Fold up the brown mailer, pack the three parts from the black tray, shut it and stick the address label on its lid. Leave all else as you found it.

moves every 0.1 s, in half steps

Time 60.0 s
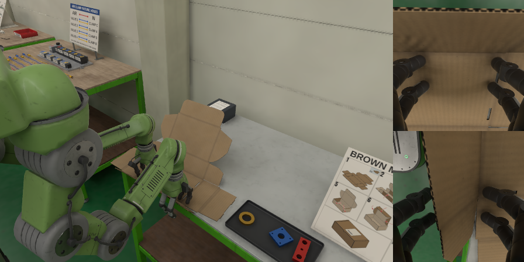C533 R482701430503600504560495580058t519463646i518537647m482538646r482462647e441654363 L453701468502600503420500559079t518547646i518452647m482453647r482548647e383641431

R484500487501504498500 L492498493500506500500
R483500489500506500500 L492500493500506500500
R483500489500508500500 L491500495500506500500
R483500489500508500500 L493500496500506500500
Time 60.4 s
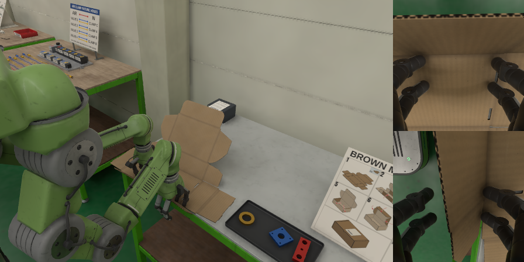C533 R479701427504600504564495577059t519463646i518538647m482538646r482462647e439654360 L451700467503600503422500563079t518547646i518452647m482453647r482548647e381642430

R482500488500506500500 L493500496500506500500
R481500489500506500500 L491500495500508500500
R482500490500506500500 L491500495
L495500497500504500500
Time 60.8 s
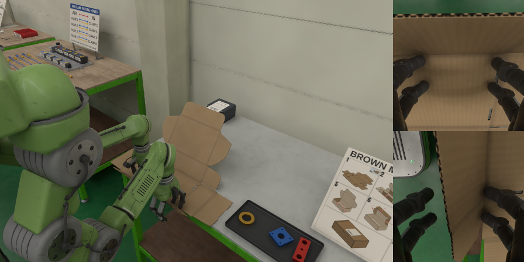C533 R475701426504600504567495574059t519463646i518538647m482538646r482462647e437654357 L450700466503600503425500566079t518547646i518452647m482453647r482548647e380642429

R496500498
hold
hold
hold
hold
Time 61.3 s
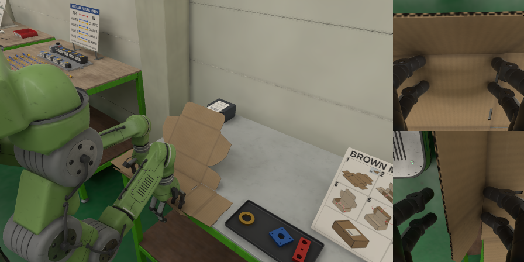C533 R475702425504600504567495574059t519463646i518538647m482538646r482462647e437654356 L450701466503600503426500567079t518547646i518452647m482453647r482548647e380642429

R497498496
R496498495
hold
hold
hold
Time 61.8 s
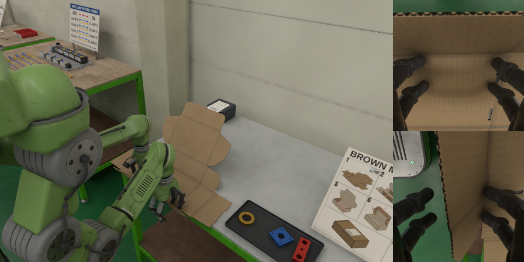C533 R475701425504600504567495574059t519463646i518538647m482538646r482462647e437654356 L450701466503600503426500567079t518547646i518452647m482453647r482548647e380642429

R497492510509498505500 L529486523500496500500
R493484521518496510500 L559478546500492500500
R493484526519496511500 L571488557
R494484527518496512500 L561506554
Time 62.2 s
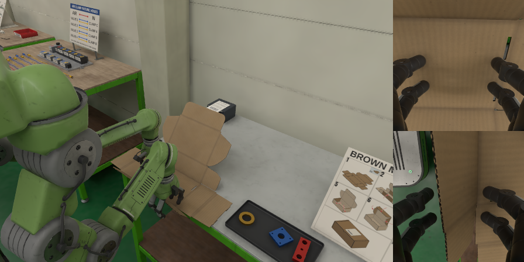C533 R473699429498599514566491575059t519463646i518538647m482538646r482462647e437654356 L460698474502600502424500564079t518547646i518452647m482453647r482548647e391639436

R493482526520494513500 L537518536
R494480524519496511500 L513526514
R498476520512498507500 L499528502
R510472519 L495534497r500499500
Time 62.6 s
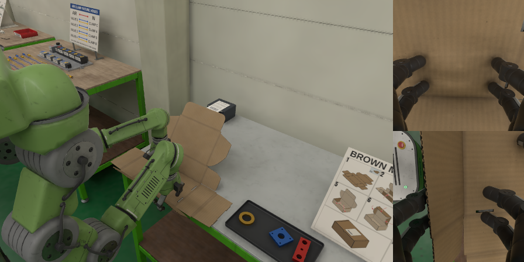C533 R473694435490596526564486576059t519463646i518538647m482538646r482462647e438654357 L466701479503600502424501565079t518547646i518452646m482453647r482548647e397638440

R519474524 L495536497t500501500r500499500
R523478529 Li500500501
R527484531 L494536499r500498500
R527488533 Lt500500501
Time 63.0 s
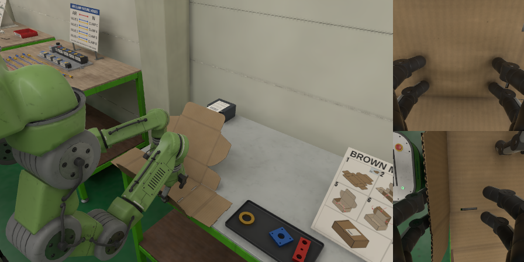C533 R477690440490596526564486576060t519462646i518538647m482538646r482462647e442652363 L466701479503600503424501565079t518548646i518453645m482453647r482549646e398638440

R527492533 Li500500502
R527498533r500501500 Lr500497500
R526504535
R526510535r500504500 Lt500500501m500499500
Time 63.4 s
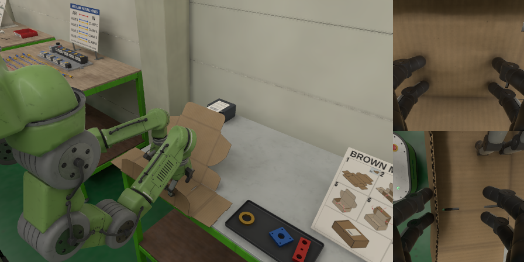C533 R482689446490596526564487576060t519462646i518538647m482538646r482458647e447650370 L466701479503600502424500565079t519548646i518453645m482453647r482548646e398638440

R526516532 Li500500503r500497501
R522518526501500498500t500503500i500495500m500496500 Lr500498501
R501502503t500506500i500490499m500490499r500511499 Li500499503
R480486478m500491499 Lt500500501
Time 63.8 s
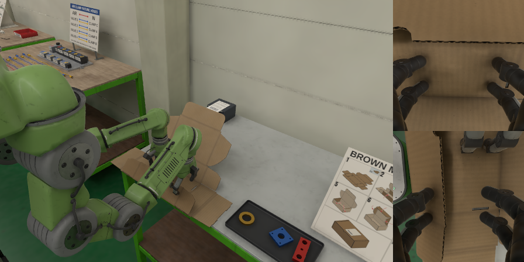C533 R485691450490596526564487575053t519465646i518534647m482534646r482457647e449650373 L466701479503600502424501565079t519548647i518453646m482452647r482547647e398638440

R468486462t500498500i500504500m500503500r500506500
R464494457r500503500
R464508457t500495500
R467518457t500498500
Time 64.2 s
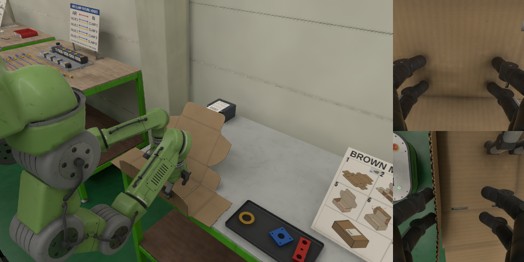C533 R478689441491596526564485575058t519463646i518537647m482536646r482463647e443651364 L466701479503600502424501565079t519548647i518453647m482452647r482547647e398638440

R484520450495500497500i500501500r500499500 Lr500499500
R504518443490502492500r500499500
R524516445488502489500 Lt499500501
R539514450487502486500 Li500498502
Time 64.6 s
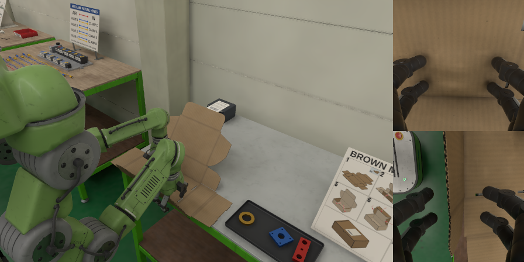C533 R478693428496598522564486575059t519462646i518538647m482537646r482463647e437652355 L466701479503600502424501565079t519548647i518453647m482452647r482547647e398638440

R549514456485502485500
R551512462485502485500 Lt499500500r500500501
R544510470489502487500 Li500498501r500501500
R535506478491502491500
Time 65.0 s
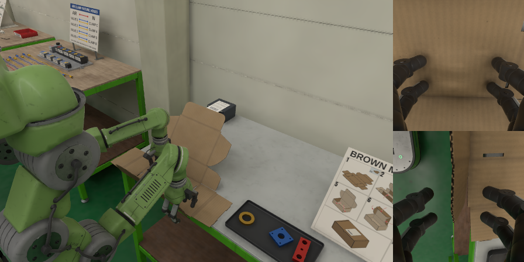C533 R488695419506599513564486576059t519462646i518538647m482537646r482463647e436653354 L466701479503600502424501565079t518548647i518453647m482452647r482547647e398638440

R519504490494502494500
hold
Li500497502
Lr500502500
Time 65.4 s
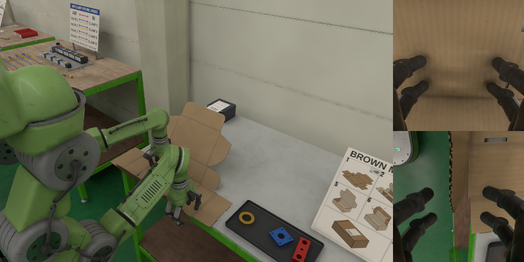C533 R490695417509599511564486576059t519462646i518538647m482537646r482463647e436653355 L466701479503600502424501565079t518548647i518453646m482452647r482547647e398638440

hold
R503502504
R504502505
R505504507 Li500497501
R505504507
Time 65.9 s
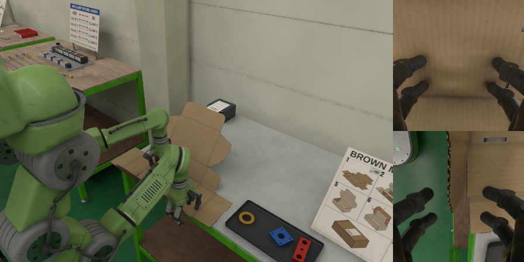C533 R490695417509599511564486576059t519462646i518538647m482537646r482463647e437653355 L466701479503600502424501565079t518548647i518453647m482452647r482547646e398638440

Lr500503500
Li500496501
hold
R503502504
R516504520 Li500496502
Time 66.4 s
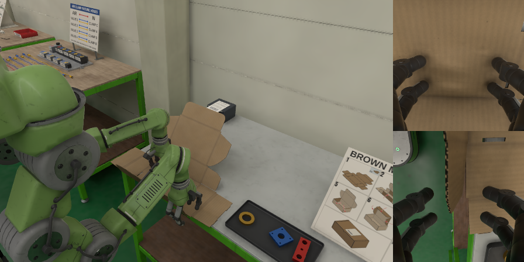C533 R491696418509599511564486576059t519462646i518538647m482537646r482463647e437653355 L466701479503600502424501565079t518548646i518453646m482452647r482548646e398638440

R533504543500502500500
R542504560
R545502564 Lt500500501
R535498565
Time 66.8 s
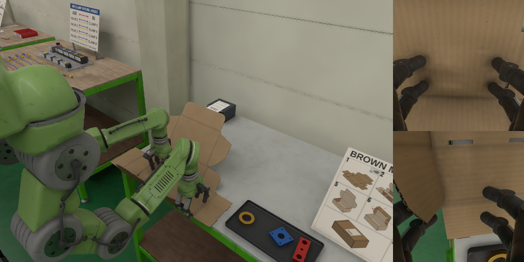C533 R497696427509599510565486575060t519462646i518538647m482537646r482463647e445652365 L466701479503600502424501565079t518547646i518453646m482452647r482548646e398638440

R519494570
R500492571503500504500t500502500 Lr500501501
R485490569507498508500 Lr500500501
R465492559512498511500
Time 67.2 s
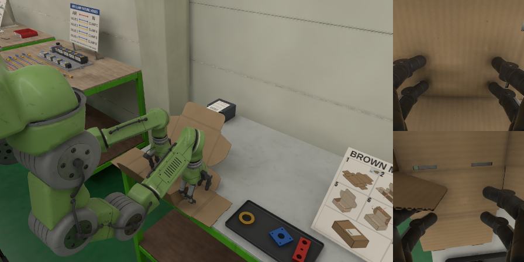C533 R500695441507599511565487575060t518461647i518538647m482537646r482463647e451649375 L466701479503600502424501565079t519548647i518453646m482452647r482549647e398638440

R450498545514498512500t500502500 Lr500499500
R446504527511498513500
R450508511510498515500
R455512498511498513500 Lr500498500
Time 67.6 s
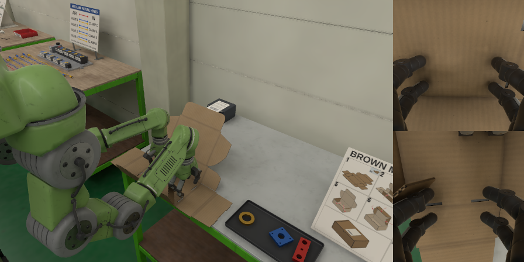C533 R488694449497598521565486575058t518464647i518538647m482537646r482463647e449650374 L466701479503600502424501565079t519547647i518452647m482452647r482549647e398638440

R461516492509498512500 Li500496501
R474512493507498508500
Rt500499500 Lt499501500r500498500
R508496507
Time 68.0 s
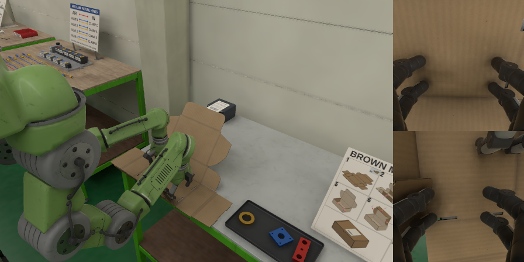C533 R482696448491596526564485575057t518464647i518538647m482537646r482463647e446651369 L466701479503600502424501565079t519547647i518452646m482452647r482549647e398638440

R522482514t500498500 Li500496502r500498500
R534462517
R542442514e528478532 Lr500497500
R546432503501500503500e535476528
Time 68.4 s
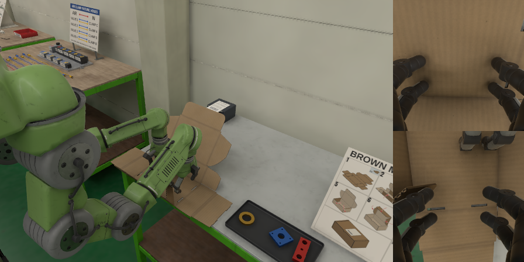C533 R487690450491596526564486575059t518463646i518538647m482537646r482463647e450648374 L466701479503600502424501565079t519547646i518452646m482452647r482548646e398638440

R551432487502500505500
R563456473505498512500
R579490464507498520500 Lt499502501
R590514470510498524500
